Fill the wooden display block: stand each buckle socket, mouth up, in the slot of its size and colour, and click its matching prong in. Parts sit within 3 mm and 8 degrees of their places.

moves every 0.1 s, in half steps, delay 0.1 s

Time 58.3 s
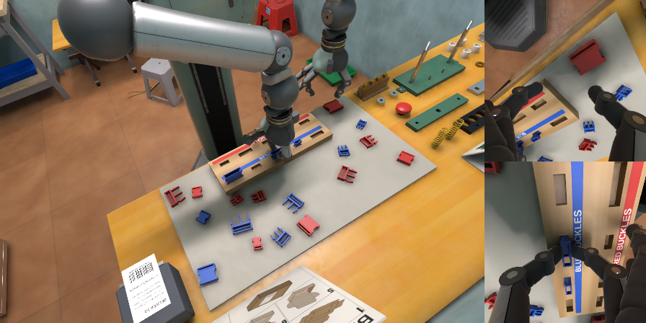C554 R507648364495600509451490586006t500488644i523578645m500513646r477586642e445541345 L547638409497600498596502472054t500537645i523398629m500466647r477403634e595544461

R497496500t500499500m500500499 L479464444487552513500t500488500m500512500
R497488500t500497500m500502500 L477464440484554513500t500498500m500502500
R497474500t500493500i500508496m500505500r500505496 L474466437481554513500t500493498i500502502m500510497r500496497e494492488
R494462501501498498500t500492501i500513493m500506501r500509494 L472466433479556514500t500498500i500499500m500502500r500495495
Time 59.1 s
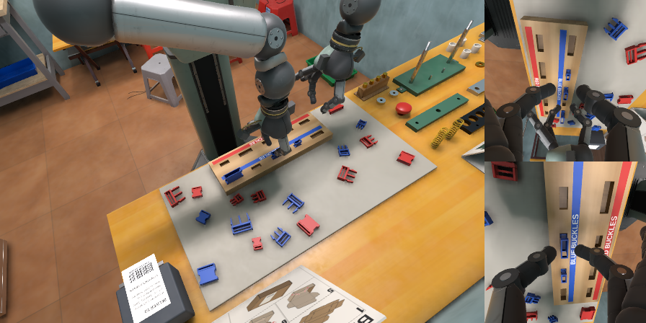C554 R503638362496600508441491581022t500480645i523592637m500519647r477597634e439534346 L537623381471595484545499411025t500523645i523398630m500480646r477398629e594542456

R394476455496426492500i500507495m500507500r500503497e402460497 L469476434470548509500t500497499i500499499m500503499e492502475
R384484455495420493500r500503497 L469478434469546506500t500493498i500499500m500508497r500504503
R379492456495418493500 L472482436469542506500t500501501i500496496m500498501r500500499
R383502457494422495500r500504496e380518492 L473486442472538506500t500501501i500497497m500496502r500499499
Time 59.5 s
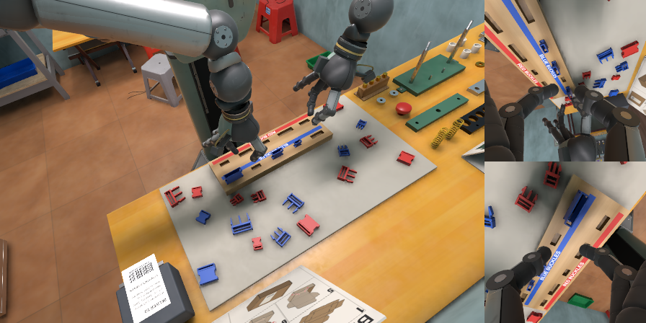C554 R482633352498600505408496540035t500473645i523603629m500526647r477599632e417526345 L530618366458588478510480403017t500520644i523401632m500485645r477398630e592542450

R389514459494432498500e383548485 L473490447478528505500m500493503
R401524463496446499500e401550492 L474494453485516503500
R426536473496468499500e431554493 L478504461
R451544484497486500500e456552490 L480508471496500502500
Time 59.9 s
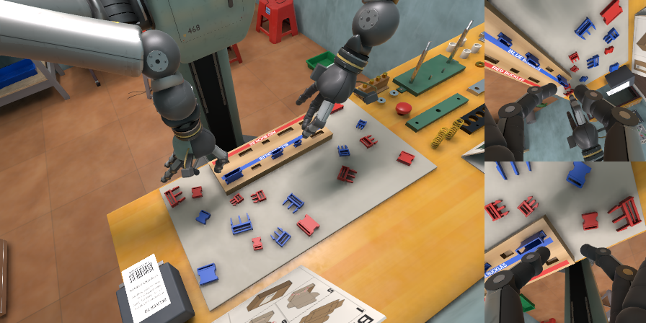C554 R459636343500600501400500491037t500472645i523603629m500527647r477600632e391532343 L525616354450583474490465407021t500520645i523398629m500482647r477397629e590543443

R475530493e484532492 L489506486
hold
L502498504500500500500
hold
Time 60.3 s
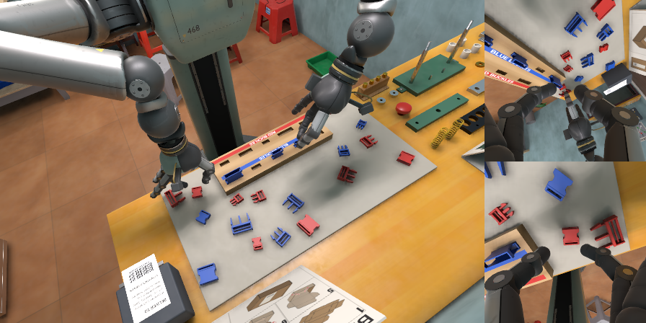C554 R452642341500600501401500484037t500472645i523603629m500527647r477600632e384540342 L522617349450582472491463408021t500520645i523398629m500481647r477397629e588544439

hold
hold
R499498502
R500498503
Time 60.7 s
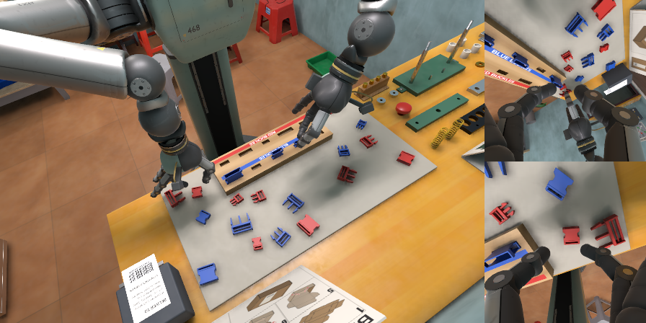C554 R452642341500600500401500485037t500472645i523603629m500527647r477600632e385539342 L522617349450582473490463407021t500520645i523398629m500481647r477397629e588544439

L502498504
R502498501
hold
hold
